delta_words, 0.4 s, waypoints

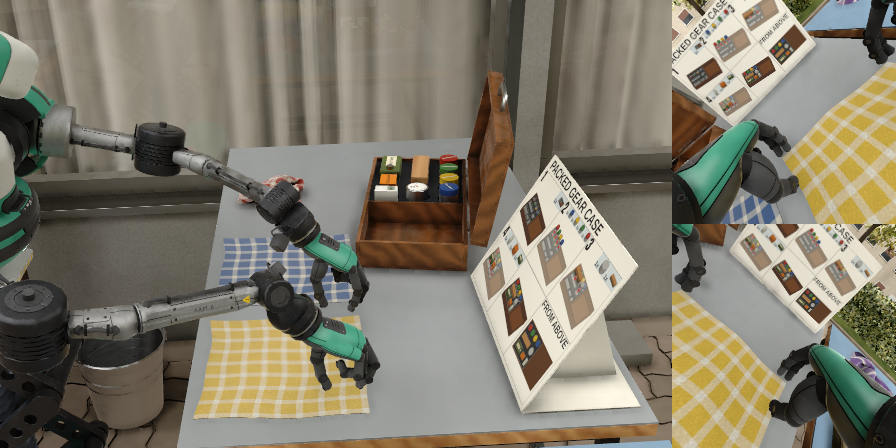R -13 832 1061, 1 100 1, 98 -1 19, 37, tips 15 21 124, 24 72 125, 6 73 125, -10 40 66, -22 39 60. L -21 835 1296, -1 100 0, -99 -1 12, 37, tips 15 -21 124, 24 -72 126, 6 -73 125, -10 -40 66, -21 -39 59. Base. Camera 1702, -1 46 89, 100 3 0

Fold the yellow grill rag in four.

R right 4 down 25 near 1 cw 3 close 1t500500499i500500500m500500500r500500500l500500500 L right 7 down 25 ccw 3 close 1t500500500i500500500m500500500r500500499l500500500 B500500500
